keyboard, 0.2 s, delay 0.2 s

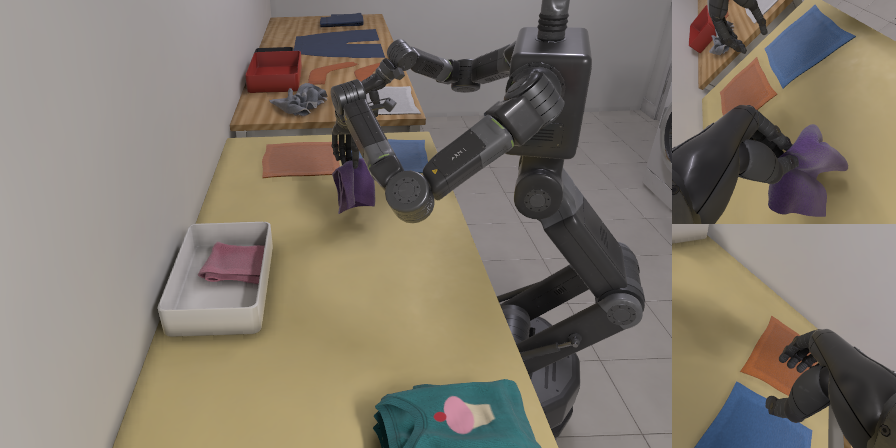R 62 640 1639, -9 100 0, -100 -9 -4, 50, tips 15 14 124, 21 80 125, 4 79 125, -13 80 122, -28 82 109. L 30 655 1360, 1 99 -14, 3 -14 -99, 1, tips 19 -35 125, 21 -53 126, 3 -50 127, -12 -47 122, -28 -49 109. Base. Camera 823, -1 53 85, 100 3 0

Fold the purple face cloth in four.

L> x1
